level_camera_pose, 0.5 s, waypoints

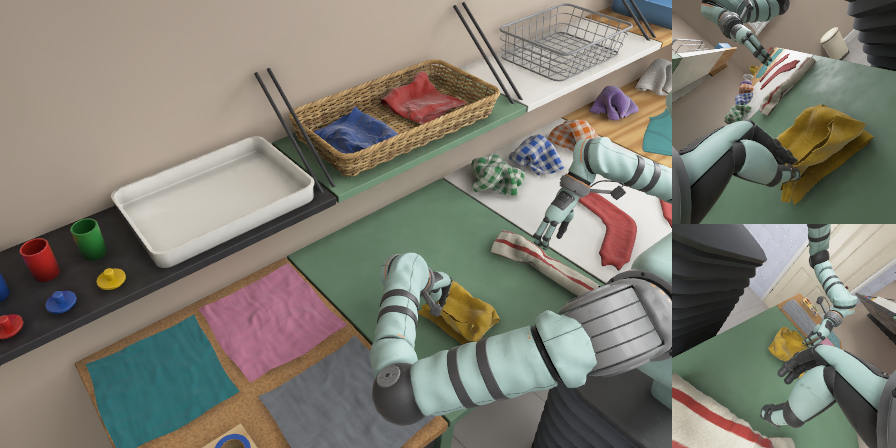R 448 895 983, 0 100 0, -82 0 -58, 40, tips 12 13 104, 18 66 105, 3 66 105. L 184 968 864, 5 100 5, -69 8 -72, 0, tips 12 -30 106, 19 -40 105, 3 -39 106. Base. Camera 1028, -3 65 76, 100 4 0
R612724496500600500418500442040t500500500i500500500m500500500 L546742466505600505431508428000t500500500i500500500m500500500 B500500500

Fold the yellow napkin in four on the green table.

L551736470503600502430503428000t502480492i497512494m501506497
